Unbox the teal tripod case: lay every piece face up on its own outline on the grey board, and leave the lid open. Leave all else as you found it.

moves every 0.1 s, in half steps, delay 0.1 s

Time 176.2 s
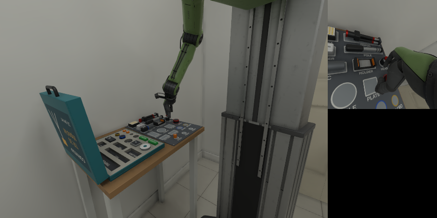C517 R502578468503600499483502599020t517523606i517571608m506544574r490540566e541467459

R431498465496464496500t500501500i501497499m500500499r500500499
R431500465496464496500t500501500i500499500m499500500r500500501
R428500464496464497500t500503499i500497499m500500499r500501500
R430500464496464497500t500501500i499502500m500500501r500500501
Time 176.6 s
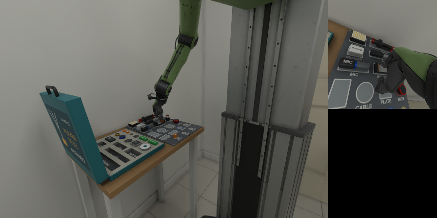C517 R488578460508600497458506591018t517523606i517569607m506544574r490540566e535469459

R433500464496464497500
R433498464497464499500t500499501i500502501
R431498465498464501500
R431498465498462501500
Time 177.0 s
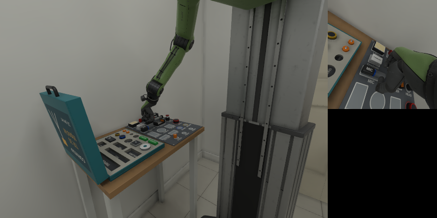C517 R474578453510599497436509576018t517524606i517571608m506544575r490540566e529472457

R433500464498462501500
R433500464499464503500
R435498464500464504500
R435498464500464504500
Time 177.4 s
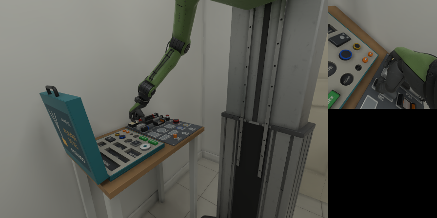C517 R459578445509600499417508556019t517523607i517571608m506544575r490540566e524475455

R435498464501464506500
R434500466502464508500
R434500466503464510500
R436502465503466510500
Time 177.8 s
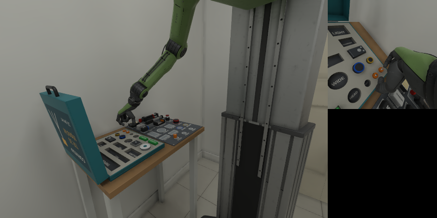C517 R446578438505600502405504532019t517523607i517571608m506544575r490540566e519480451

R440506465504466509500
R456520475504472509500
R475530486503480505500
R488522495502490504500
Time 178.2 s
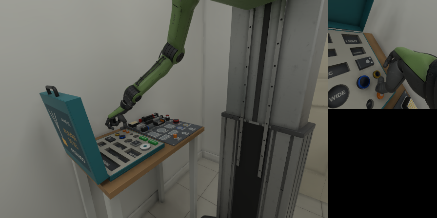C517 R435581432498600505401497510019t517523607i517571608m506544575r490540566e515486444

hold
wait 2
R501498502500500500500
R500500500
R502512499
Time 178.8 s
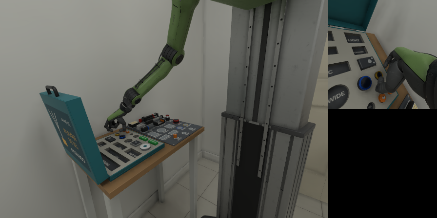C517 R434583432497600506400496507019t517523607i517571608m506544575r490540566e514488442

R503522501
R503522501
R500516500
R499512498500500500500
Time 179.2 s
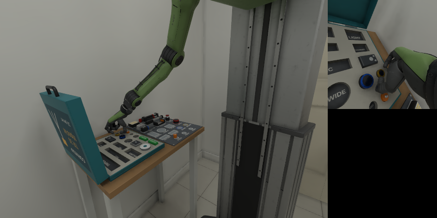C517 R434586432497600506400496507019t517523607i517571608m506544575r490540566e514490439

R499508498
hold
hold
Rt501504500i500496500
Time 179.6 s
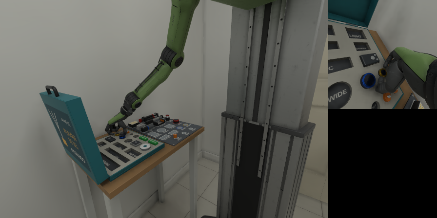C517 R434588431497600506400496507019t517523606i517571608m506544575r490540566e513491437

Rt501505500i500495500
Ri501495500
Ri500495500
Ri500495500
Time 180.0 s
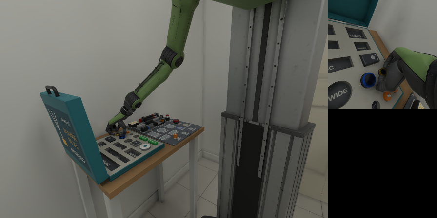C517 R434588431497600506400497507012t517527606i518566608m506544575r490540566e513491437

Rt500502500i500495500
Rt500501499i501497498m500500499r500500499
Rt500505498i501495497m500500497r500500497
Rt501508496i502492495
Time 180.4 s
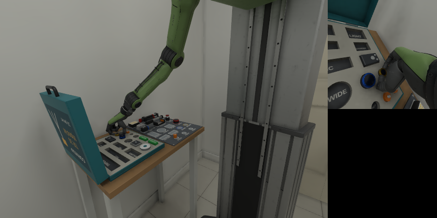C517 R434588431497600506400497507010t517528606i518563608m506544574r490540566e513491437

Ri501493497m500500497r500500497
Rt501509496i502490496m500500497r500500497
R500500500m500500497r500500497
Rt500508497m500500497r500500497
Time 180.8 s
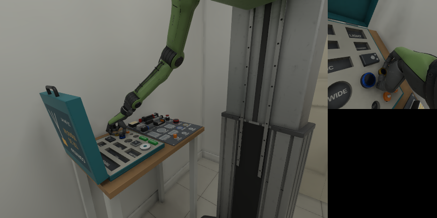C517 R434588432497600506400497507009t518529606i518563608m506544570r490540562e513491437

Rm500500497r500501497
R500498500
R500496500m500500497r500501498
R500492500
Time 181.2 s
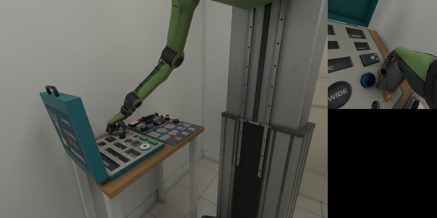C517 R434588431497600506400497507009t518529607i519563608m506544566r490541558e513491438

R500486500m500500497r500501498
R500474500499498503500
R505462502499494503500
R530460507498484501500i501490495m500501499r500501499
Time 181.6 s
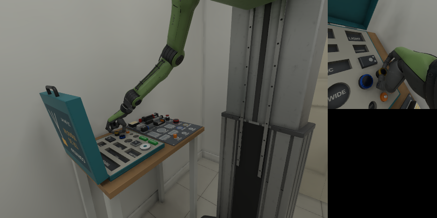C517 R434584432496600505400496506009t518529607i519563608m506544563r490542556e514489440

R559466511497472499500
R581478515496464496500
R590488515495462494500
R595492515495464494500
